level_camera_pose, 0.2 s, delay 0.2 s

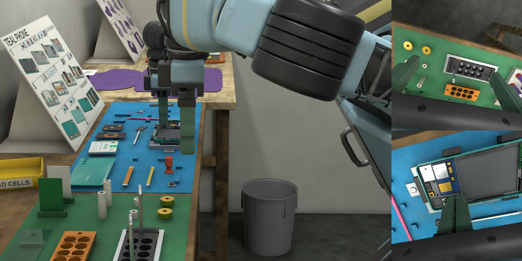R -82 441 1526, 0 100 0, -3 0 -100, 2. L -13 296 943, -1 100 1, 0 1 -100, 110. Base. Camera 477, 0 29 96, 100 0 0
R479610631500600500497500400002 L497574486499600501500501400110 B500500500

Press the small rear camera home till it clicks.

R480611632500600500497500400000
